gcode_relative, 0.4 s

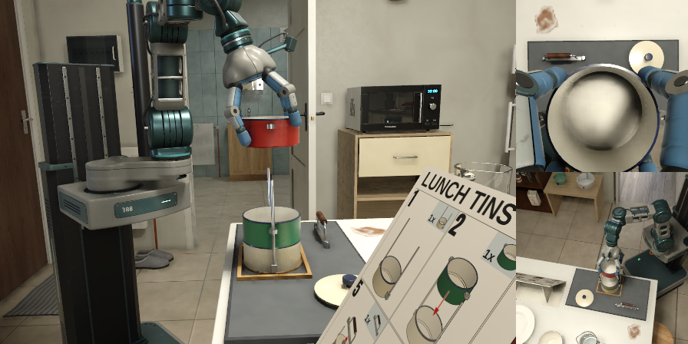R 557 129 298, 22 24 -94, 9 -97 -23, 120, tips 0 -69 158, 70 0 158, 0 70 158, -69 0 158. Camera 1129 -414 349, -73 66 -18, 67 74 -3

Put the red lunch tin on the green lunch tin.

G91 G1 X4.5 Y-2.9 Z-58.7 A0.1 B0.0 C0.5 S105.1
